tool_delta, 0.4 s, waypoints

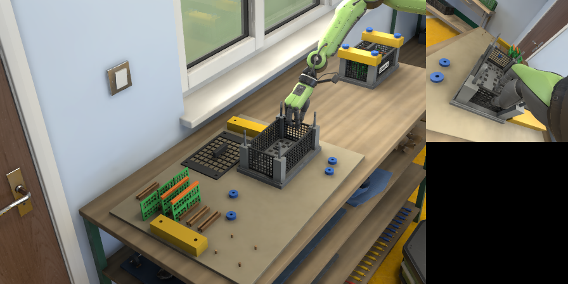R 236 935 1498, -6 100 -3, -71 -6 -70, 2, tips 14 37 125, 24 52 126, 6 55 126, -10 43 56. Base. Camera 1037, -3 55 83, 100 6 0

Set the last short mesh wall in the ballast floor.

R500500501500500500516t501492499i499512499m500508499r500499504 B500500500
